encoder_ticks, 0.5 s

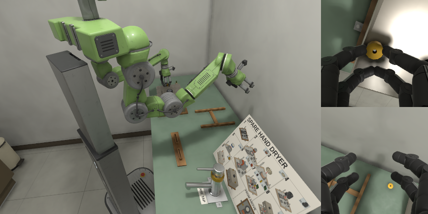R joints 20 -14 80 60 36 -99 114, 626 -368 318, 68 -14 -71, -21 -98 0, 54, tips 18 -35 147, 18 35 146, -18 35 146, -18 -35 147. L joints 5 7 71 20 42 -121 113, 579 237 129, 0 -1 -100, -24 -97 1, 19, tips 19 17 146, 18 -18 146, -18 -5 143, -18 5 143. Torso joints 779. Base. Camera -230 -743 807, 49 65 -58, 76 -64 -8
2274,1886,2961,2734,2455,925,3344,54,18,-35,147,18,35,146,-18,35,146,-18,-35,147,2102,2122,2853,2280,2522,675,3331,19,19,17,146,18,-18,146,-18,-5,143,-18,5,143,779,0,0,2048

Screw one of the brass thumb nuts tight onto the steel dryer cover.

2273,1882,2988,2709,2454,928,3342,54,18,-35,147,18,36,146,-18,36,146,-18,-35,147,2115,2192,2728,2372,2551,617,2595,4,19,-8,134,18,16,128,-18,19,128,-18,-20,128,774,0,0,2048
